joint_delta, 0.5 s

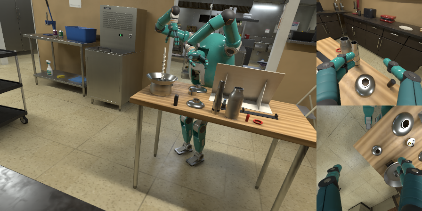R joints 99 50 -45 108 112 -115 -3, 356 -106 1177, 0 1 -100, 0 100 1, 126, tips 0 -75 146, 12 74 147, -12 74 147. L joints 132 50 -132 116 -101 101 62, 456 353 1099, 26 88 -39, 96 -28 3, 66, tips 0 42 146, 12 -41 147, -12 -41 147. Torso joints 484. Base. Camera 1361 1251 1336, -52 -75 -40, -84 53 10

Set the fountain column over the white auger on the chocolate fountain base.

R500500500500500500499500 L475664467310583500386501t500500500i500499500m500500500 B500500500
